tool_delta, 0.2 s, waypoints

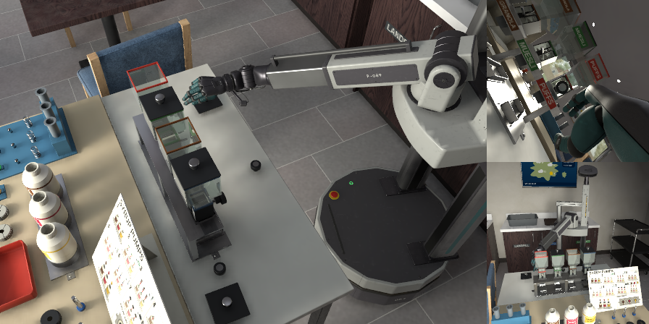R -198 1192 1167, -82 57 -6, -45 -72 -53, 41, tips 15 19 122, 24 76 123, 6 76 122, -8 32 79, -18 32 70. Base. Camera 1322, -1 80 60, 100 1 0

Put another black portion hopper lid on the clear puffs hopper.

R448411493583512544501t500501500m500500501r500499499l500500500 B500500500
